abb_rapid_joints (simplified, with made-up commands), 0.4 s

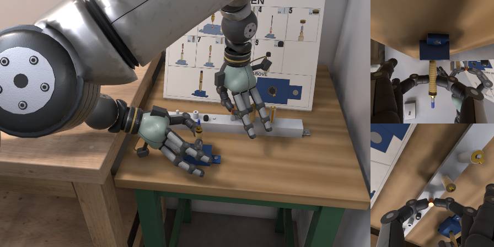R joints -34 121 3 101 -50 19 -89, 446 -532 871, 1 0 -100, -89 -46 -1, 8, tips 0 -15 130, 23 102 130, 0 10 131, -23 100 132. L joints 66 -14 -104 78 -8 -7 -26, 340 -440 881, -6 -93 -37, 99 -10 9, 7, tips 0 14 128, 23 -77 145, 0 -11 130, -23 -77 145. Torso joints 691. Base. Camera -276 -383 1405, 79 -3 -61, -6 -100 -4
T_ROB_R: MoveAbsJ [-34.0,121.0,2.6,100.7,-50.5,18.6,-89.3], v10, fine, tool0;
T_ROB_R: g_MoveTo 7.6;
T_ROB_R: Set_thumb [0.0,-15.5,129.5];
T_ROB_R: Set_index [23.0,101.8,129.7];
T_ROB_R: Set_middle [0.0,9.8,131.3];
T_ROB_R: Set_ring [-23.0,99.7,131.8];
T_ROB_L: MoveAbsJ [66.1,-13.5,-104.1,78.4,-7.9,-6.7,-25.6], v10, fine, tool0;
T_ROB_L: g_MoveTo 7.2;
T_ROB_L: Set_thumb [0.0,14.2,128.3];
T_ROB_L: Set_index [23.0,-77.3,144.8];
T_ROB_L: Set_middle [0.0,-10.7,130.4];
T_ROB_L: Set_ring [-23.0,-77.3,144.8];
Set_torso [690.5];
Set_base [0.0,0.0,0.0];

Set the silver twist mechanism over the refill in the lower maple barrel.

T_ROB_R: MoveAbsJ [-31.0,121.7,1.8,101.2,-52.1,20.1,-89.9], v50, fine, tool0;
T_ROB_R: g_MoveTo 0.0;
T_ROB_R: Set_thumb [0.0,-10.1,126.1];
T_ROB_R: Set_index [23.0,91.4,137.9];
T_ROB_R: Set_middle [0.0,1.5,126.2];
T_ROB_R: Set_ring [-23.0,90.7,138.3];
T_ROB_L: MoveAbsJ [66.2,-13.5,-104.2,78.4,-7.9,-6.7,-25.7], v10, fine, tool0;
T_ROB_L: g_MoveTo 0.0;
T_ROB_L: Set_thumb [0.0,-1.1,119.7];
T_ROB_L: Set_index [23.0,-77.4,144.7];
T_ROB_L: Set_middle [0.0,18.3,103.4];
T_ROB_L: Set_ring [-23.0,-77.4,144.7];
